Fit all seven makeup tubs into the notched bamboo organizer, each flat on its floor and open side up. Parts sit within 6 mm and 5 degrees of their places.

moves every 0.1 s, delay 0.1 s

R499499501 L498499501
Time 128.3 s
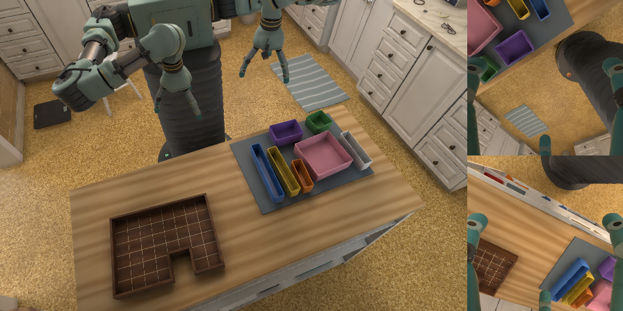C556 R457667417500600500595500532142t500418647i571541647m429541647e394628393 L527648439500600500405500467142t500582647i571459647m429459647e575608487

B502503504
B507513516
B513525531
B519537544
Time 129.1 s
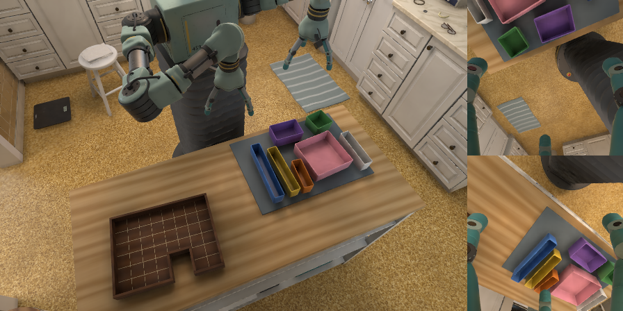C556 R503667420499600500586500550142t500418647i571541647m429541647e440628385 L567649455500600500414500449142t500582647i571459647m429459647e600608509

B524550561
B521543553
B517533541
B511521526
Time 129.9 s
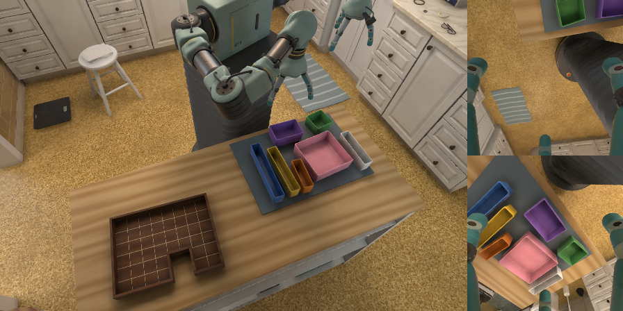C556 R546667433499600500574500567142t500418647i571541647m429541647e497628385 L601648481500600500426500433142t500582647i571459647m429459647e626607542

hold
hold
hold
hold
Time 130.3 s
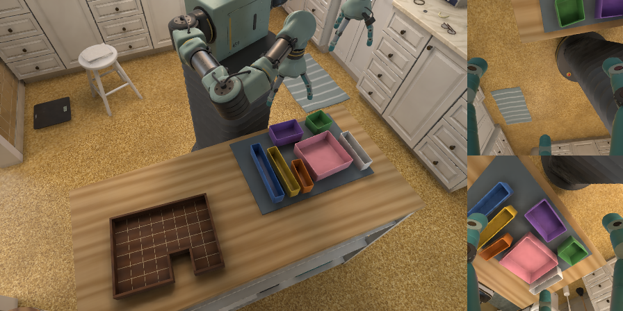C556 R546667433500600500574500567142t500418647i571541647m429541647e498628386 L601648480500600500426500433142t500582647i571459647m429459647e626608543

hold
hold
R505507494500497500500t500505500i496498500m504498500 L506505505500498500500
R515516487500494500500 L518514511500496500500
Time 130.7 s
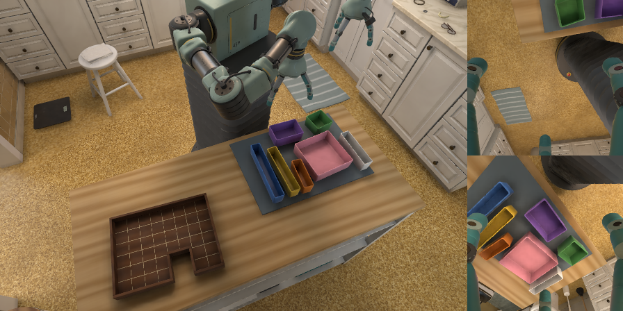C556 R545667432500600500574500567142t500418647i571541647m429541647e498628386 L601648480500600500426500433142t500582647i571459647m429459647e626608543

R525526479500491500500t500504500i496498500m504498500 L531523517500494500500
R530531474500489500500t500503500i497498500m503498500 L538528521500493500500
R532535471500487499500t500503500i497498500m503498500 L541530522500492500500
R532536471500487499500t500503500 L541531523500491499500
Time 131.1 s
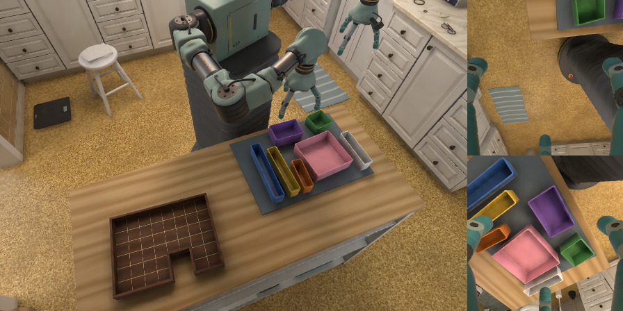C556 R555677425499600501566500575135t500425647i565538647m435538647e498632386 L613657486499600500431499427142t500582647i571459647m429459647e627613551

R532536470499487499500t500508502i488493503m512493503 L540531523500491499500
R532536469499487499500t500501500i500500499m500500499 L539530523500491499500
R533535470499486499500t500508502i488493502m512493502 L538529522500492499500
R533535470500487499500t500497499i505503498m495503498 L535526520500493499500
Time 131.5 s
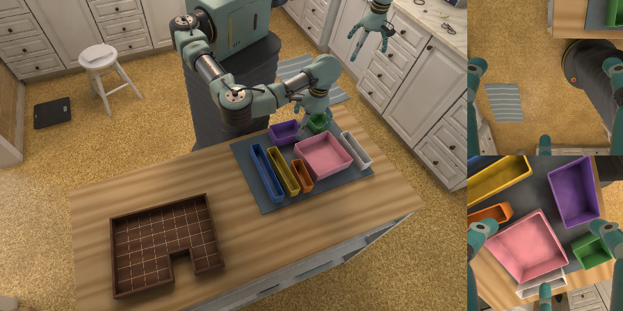C556 R567690413499600500553500585122t500430648i559534648m441534648e502637388 L628668495500600500440500420142t500582647i571459647m429459647e627621563

R533535471500487499500 L527519515500494499500
R531534472499488499500 L517513510500496499500
R525529477499489499500t500498499 L508506505
R518521482499492499500
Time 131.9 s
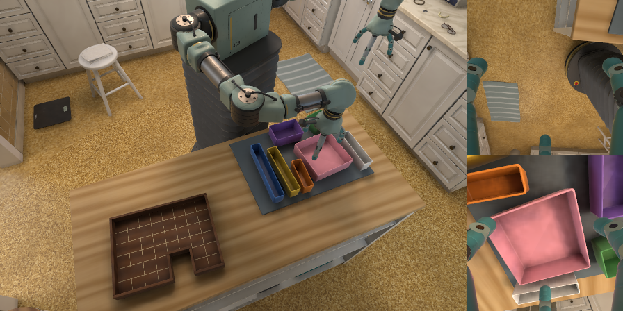C556 R579702404499600501540500592128t500428647i562536647m438536647e509643392 L637675500500600500445500416142t500582647i571459647m429459647e626626569

R509511490
hold
R499500500
R499499501500500499500
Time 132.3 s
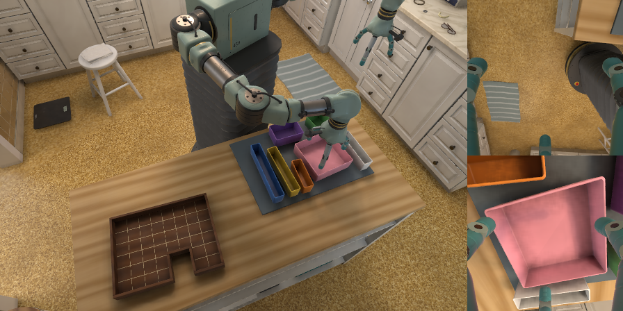C556 R584708399500600500533500594130t500427647i563536647m437536647e513645395 L638676500500600500446500416142t500582647i571459647m429459647e626626569

hold
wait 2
R497497501 L497497500
hold
hold
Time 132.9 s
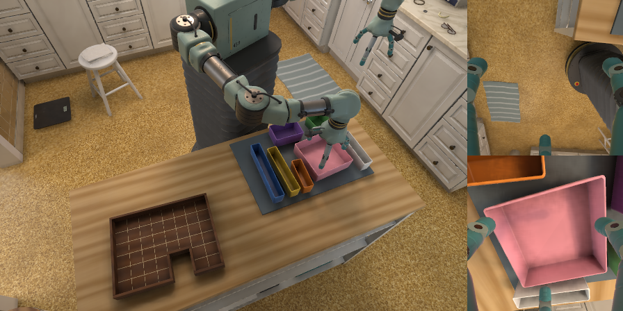C556 R584708400500600500533500594130t500427647i563536647m437536647e513646395 L638676500500600500446500416142t500582647i571459647m429459647e626626569

hold
L498498500
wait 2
R500506501
R501515501
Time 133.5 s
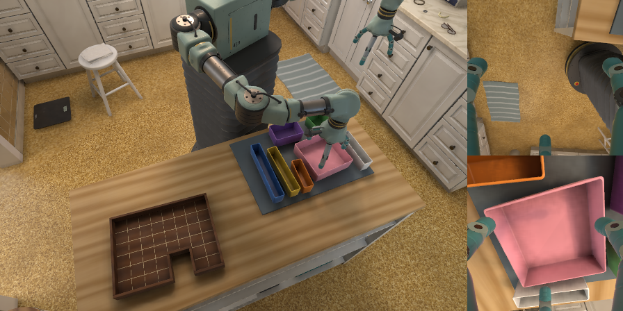C556 R584708400500600500533500594130t500427647i563536647m437536647e513645395 L638676500500600500446500416142t500582647i571459647m429459647e626626569

R501520501
R500520501
R499518500
R498516501
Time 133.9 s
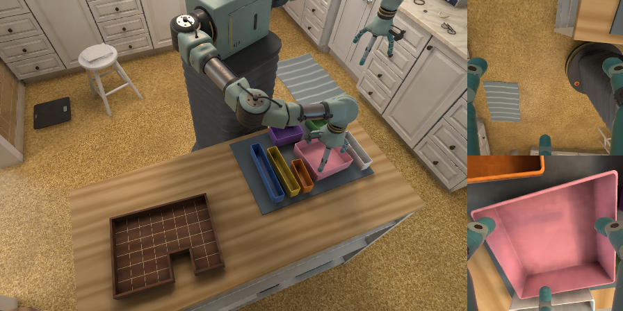C556 R585715400500600500533500594130t500427647i563536647m437536647e514649396 L638676500501600500446500416142t500582647i571459647m429459647e626626569

R497510501
hold
hold
hold
R499499500t500493499i507504499m493504499
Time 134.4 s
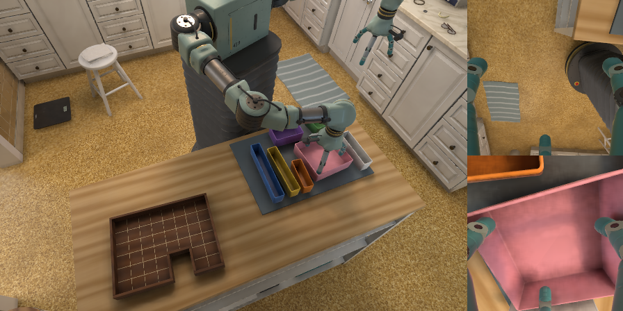C556 R584718400500600500533500594130t500427647i563536647m437536647e514652397 L638676500501600500446500416142t500582647i571459647m429459647e626626569

hold
Rt500493499i507504499m493504499
Rt500493499i507504499m493504499
Rt500493498i506504498m493504498
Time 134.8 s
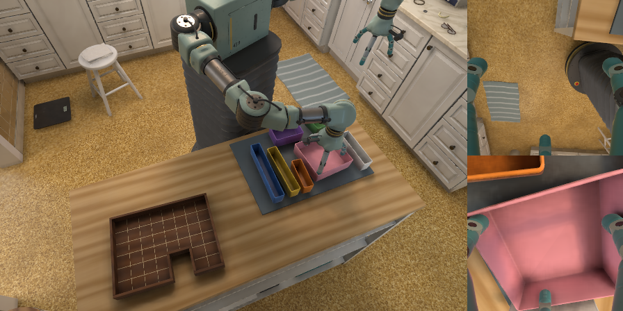C556 R584719400500600500533500594142t500420646i570540646m431540646e514652397 L638676500501600500446500416142t500582647i571459647m429459647e626626569

Rt500495498i509505496m491505496
Rt500494497i514508493m486508492
Ri517510490m482511489
Ri520512487m479512487
R498499501t500494498
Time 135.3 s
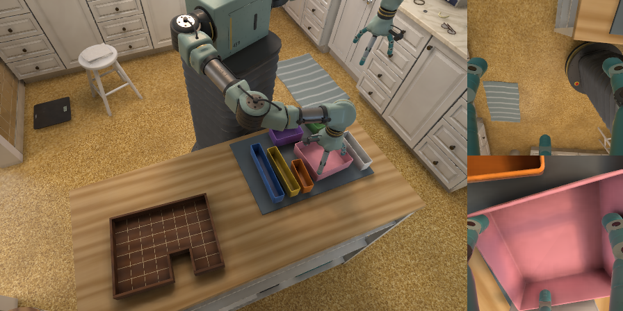C556 R584718400500600500533500594142t500420646i571541647m430541647e514652397 L638676500501600500446500416142t500582647i571459647m429459647e626626569

Ri519510487m479512486
hold
hold
R499486501
R498472501
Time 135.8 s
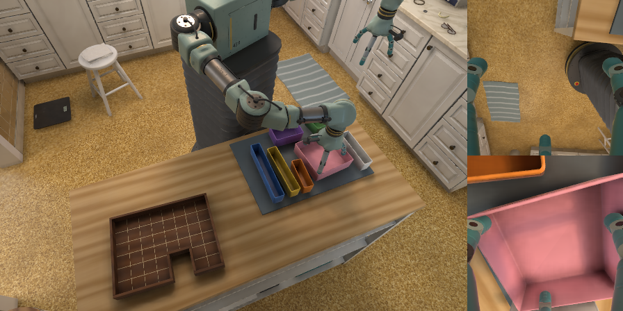C556 R584718400500600499533501594142t500422647i572542646m428542646e514652397 L638676500501600500446500416142t500582647i571459647m429459647e626626569

R498459499501499499500
R496457498501498500500
R487461491500493500500
R476469484500488500500t500476491i497501502m503502501
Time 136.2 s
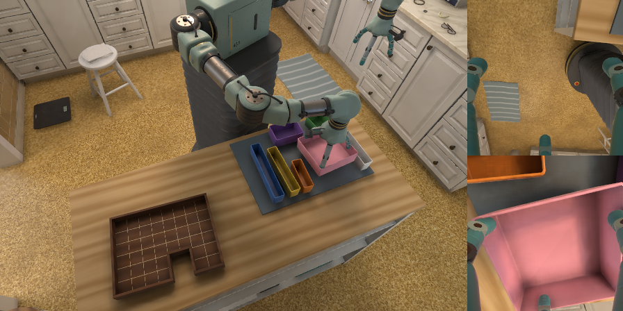C556 R584707400500600500532500595142t500427648i579544642m422542643e513645395 L638676500500600500446500416142t500582647i571459647m429459647e626626569

R463480474500483500500t500473488i490495507m507505501
R455490468501481500500t500487494m510497505
R450496463501480500500t500503502m503498502e455499477
R448499462500480500500t500510505
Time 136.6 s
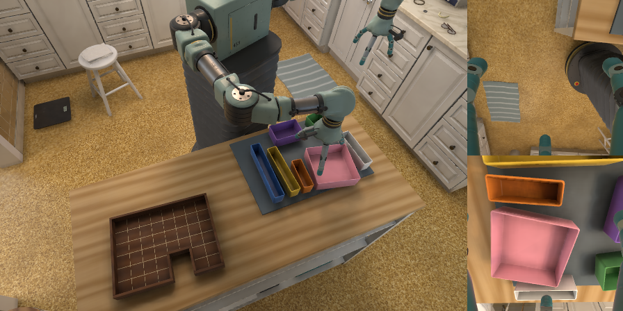C556 R574699392500600500514500599142t500401638i578545643m425546643e502638388 L638676500500600500446500416142t500582647i571459647m429459647e626626569

R447500462500481500500t500509504m499498500
R447500463500481500500t500505502
R447500463500481500500
R448500463500481500500t500501501
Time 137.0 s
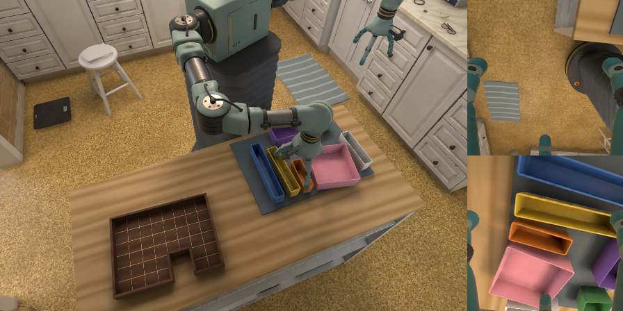C556 R555699378501600500489500599142t500411643i577545644m424544644e484638380 L638676500501600500446500416142t500582647i571459647m429459647e626626569

R448500462500481500500
R447500462500481500500
R447500462500481500500
R447500462500481500500
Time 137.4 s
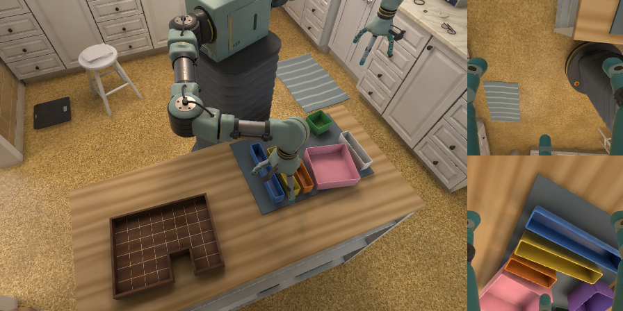C556 R537699364501600501466500594142t500412644i577545644m424544644e467636377 L638676500500600500446500416142t500582647i571459647m429459647e626626570

R448499462500481500500
R448499463500481500500
R447500463500481500500
R447500463500481500500
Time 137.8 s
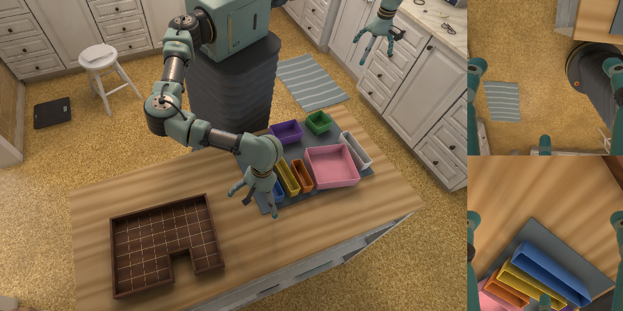C556 R518700349501600501444500583142t500412644i577545644m424544644e452634377 L638676500501600500446500416142t500582647i571459647m429459647e626626569

R448500462499481500500
R448500462499481500500
R448500463500481500500
R450499465500482500500
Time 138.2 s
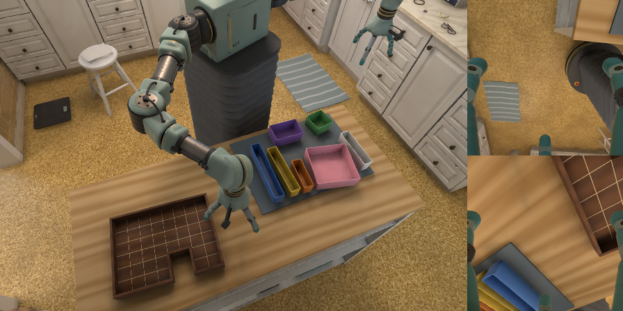C556 R499700335501600501426500567142t500412644i577545644m424544644e443633378 L638676500501600500446500416142t500582647i571459647m429459647e626626569

R458499471500484500500
R468499477499488500500
R478499485499491501500
R485499491499494501500
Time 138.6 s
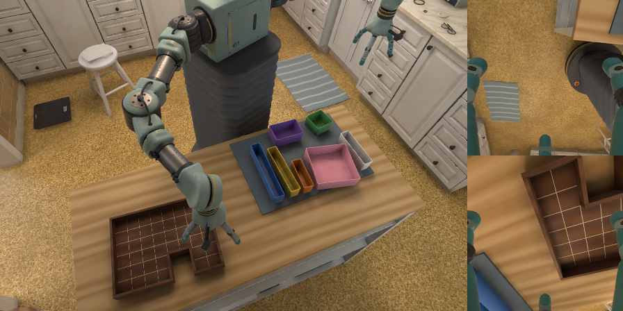C556 R485701325501600502415500553142t500412644i577545644m424544644e440633379 L637676500501600500446500416142t500582647i571459647m429459647e626626569

R492499496
hold
hold
R500498501
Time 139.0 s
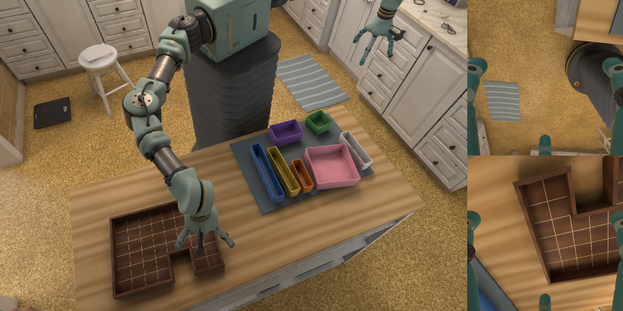C556 R480701321500600501411500547142t500412644i577545644m424544644e440634379 L638676500501600500446500416142t500582647i571459647m429459647e626626569

hold
R502498503500501500500t500510503i491494503m509495503
R510500510500505500500t500511503i490494503
R521501519500511500500m508495502
R533503529500516500500i494497501m506497501
R540503535500519500500t500502500i495497500m504498500
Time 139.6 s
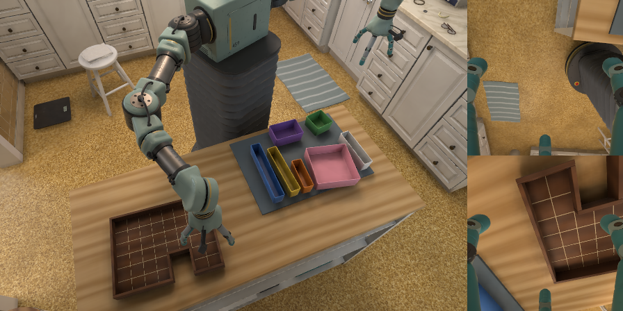C556 R483701323500600501414500552140t500422647i568539646m433539647e440634379 L637676500501600500446500416142t500582647i571459647m429459647e626626569

R544504538500521500500t500502500
R545504538500522500500t500503500
R545504538500522500500t500501501i497498501m503498501
R545504538500522500500t500510502i486492503m515491503
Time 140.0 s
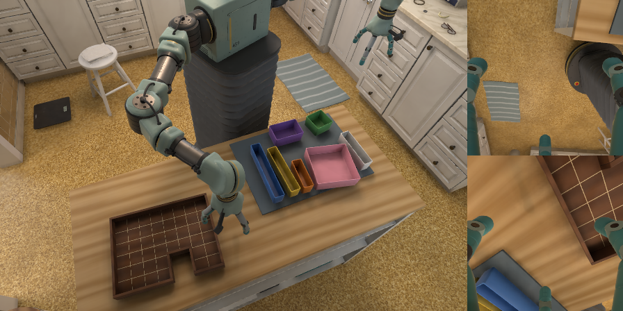C556 R498703336500600501430499572131t500425647i563536647m437537647e442635378 L638676500501600500446500416142t500582647i571459647m429459647e626626569

R543504537500521500500t500502500i497498501m504498501
R540503535500520500500t500500499i504502499m496502499
R532502528500516500500t500496498i508505498
R522502520500511499500
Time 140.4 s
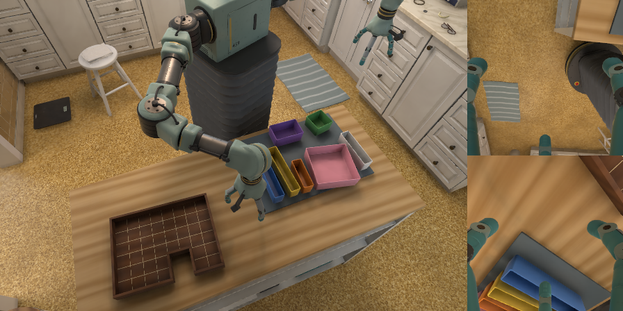C556 R514705349500600500451500587120t500429648i558533648m442533648e450637377 L638676500501600500446500416142t500582647i571459647m429459647e626626569

R511500511500506499500
hold
hold
hold
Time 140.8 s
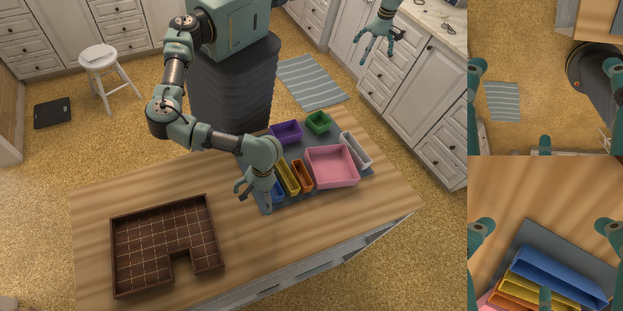C556 R521705354500600500461500592129t500427646i563536647m437536647e454638377 L638676500501600500446500416142t500582647i571459647m429459647e626626569

hold
B500500501
B500500508
B500500521
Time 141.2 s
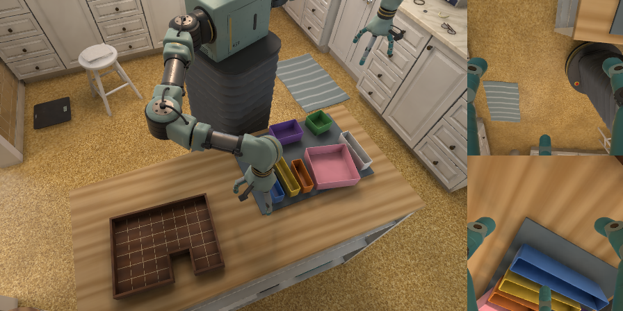C556 R521705354500600500460500592130t500427646i563536647m437536647e454638377 L638676500501600500446500416142t500582647i571459647m429459647e626626570

B500500535
B500500548
B500500559
B499500567
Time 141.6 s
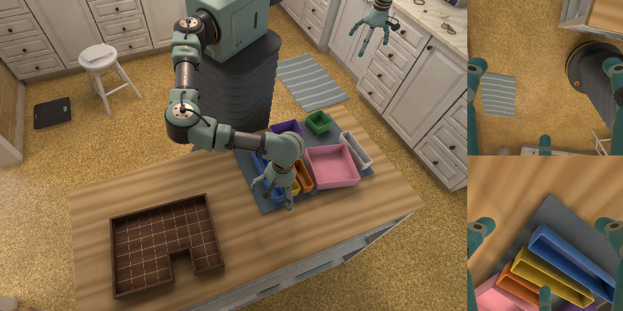C556 R539705359500600500450500586130t500427646i563536647m437536647e467638374 L638676517501600500456500410142t500582647i571459647m429459647e619626582

B499500572
B500500574
B500500572
B499500566
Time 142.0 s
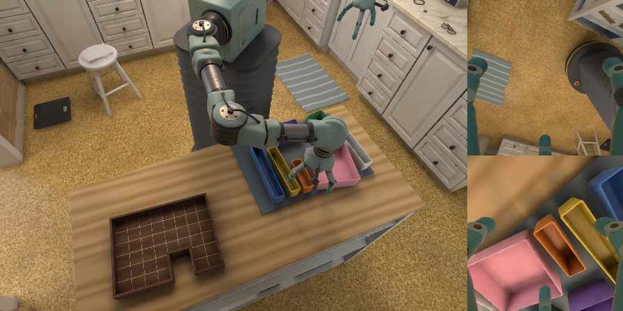C556 R571705373500600500432500574130t500427646i563536647m437536647e496638372 L633676549501600500477500403142t500582647i571459647m429459647e602626608

B499500558
B500500547
B500500534
B500500519
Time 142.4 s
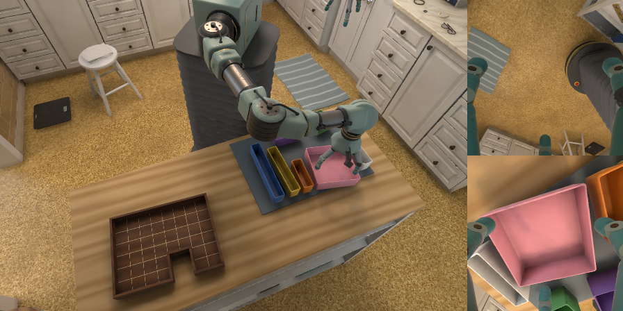C556 R592705388500600500421500562130t500427646i563536647m437536647e521638375 L625676571501600500493500400142t500582647i571459647m429459647e583626625

hold
hold
hold
hold
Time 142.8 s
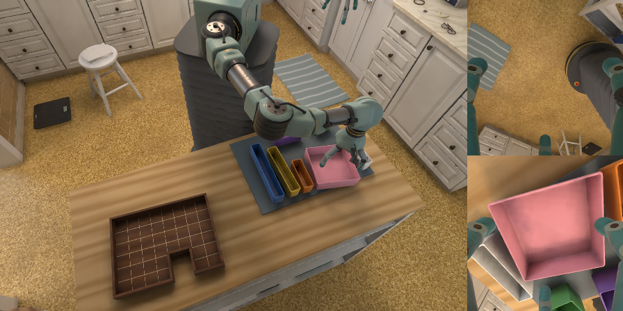C556 R595705389500600500420500560130t500427646i563536647m437536647e526638376 L624676574501600500495500400142t500582647i571459647m429459647e579626628

hold
hold
R498509500
R498519498
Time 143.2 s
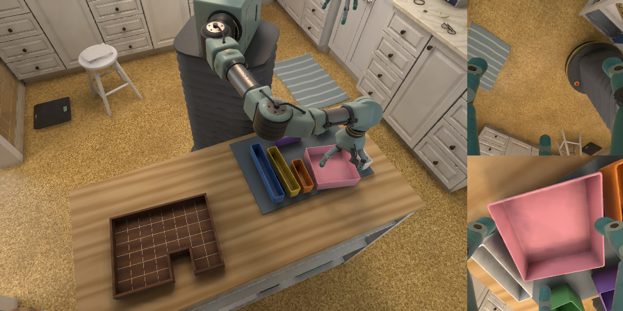C556 R595705389500600500420500560130t500427646i563536647m437536647e525638376 L624676574501600500495500400142t500582647i571459647m429459647e579626628

R497525498
R498524499
R498521500
R499518500
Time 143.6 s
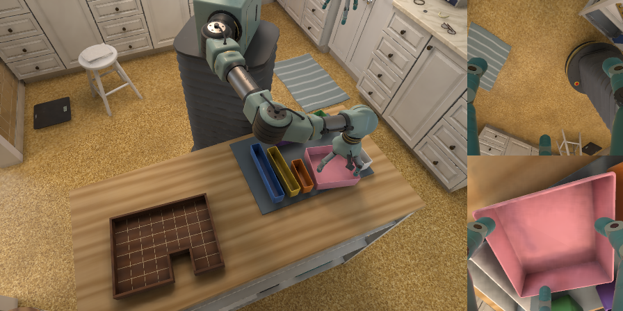C556 R594714389500600500420500560130t500427646i563536647m437536647e525642376 L624676574501600500495500400142t500582647i571459647m429459647e579626628

R499511500
R499505500
hold
hold
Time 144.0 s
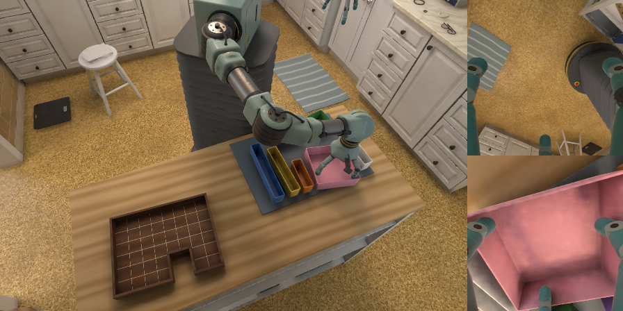C556 R594719389500600500420500560130t500427646i563536647m437536647e526645376 L624676574501600500495500400142t500582647i571459647m429459647e579626628

hold
Rt500493500i507504499m492505499
hold
Rt500492499i507504499m492505498
Rt500491498i507504499m493504498
Ri507504498m491505496
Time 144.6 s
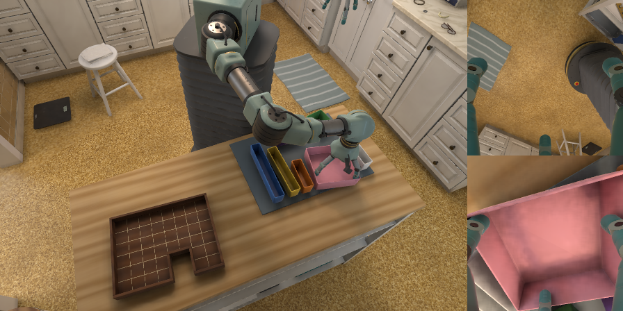C556 R594719389500600500420500560142t500420646i569540646m430540646e526645376 L624676574501600500495500400142t500582647i571459647m429459647e579626628

Rt500492497i509505497m489507495
Rt500487493i514508492m485509491
Rt500483490i519511488m482511488
Rt500481489i520512487m480513487
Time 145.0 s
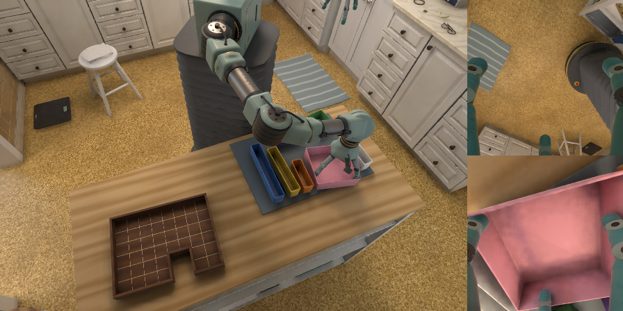C556 R594718389500600500420500560142t500419646i570540647m430540647e526645376 L624676574501600500495500400142t500582647i571459647m429459647e579626628

Rt500482490i521513487m480513487
Rt500484492
hold
hold
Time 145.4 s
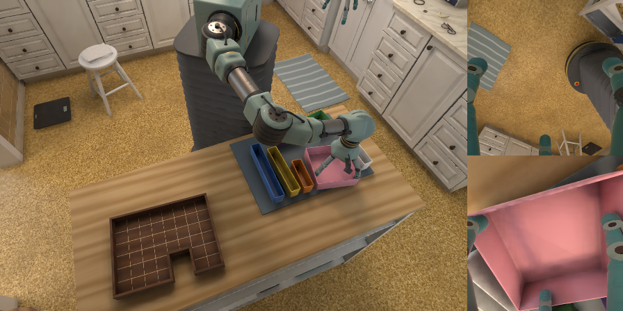C556 R594718389500600500420499560142t500420645i570540649m430541647e526645377 L624676574501600500495500400142t500582647i571459647m429459647e579626628

R498486500
R498472500
R499460500
R498458499500499500500
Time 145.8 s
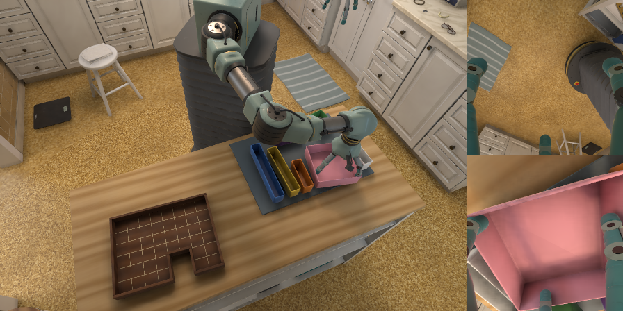C556 R594715389500600500420500560142t500420645i570540649m430541647e525643376 L624676574500600500495500400142t500582647i571459647m429459647e579626628

R495462490500494500500
R490469479500488500500
R484480465500483500500
R480488456500480500500
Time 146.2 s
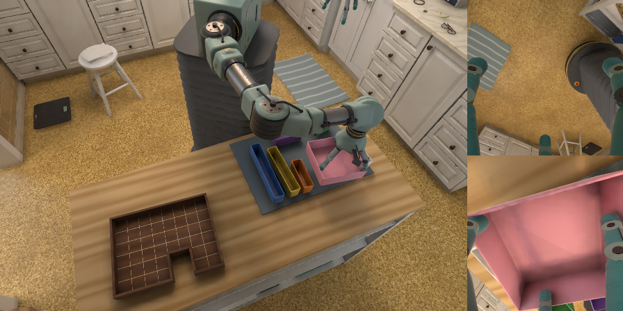C556 R592700384500600500415500552142t500420645i570540649m430541647e523636375 L624676574501600500495500400142t500582647i571459647m429459647e579626628

R478495448500479500500
R476498444500479500500
R475499442500479500500
R475500442499479500500
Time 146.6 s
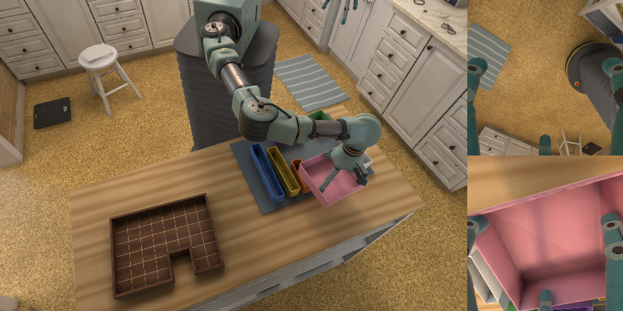C556 R585699365500600501404500528142t500420645i570540649m430541647e515633371 L624676574501600500495500400142t500582647i571459647m429459647e579626628

R477499445499480500500
R478499449499482500500
R483498461499485500500
R488499473499490500500
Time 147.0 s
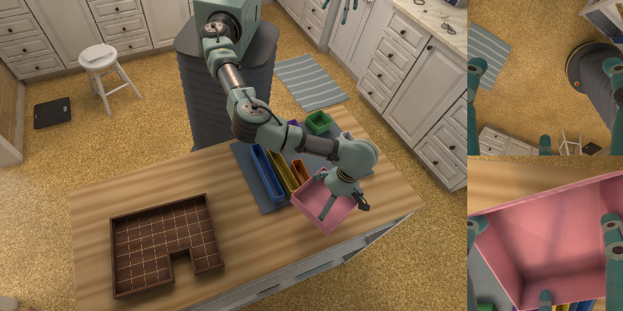C556 R577700345500600500400500505142t500420645i570540649m430541647e511633370 L624676574501600500495500400142t500582647i571459647m429459647e579626628

R493498487499494500500
hold
hold
R499498501
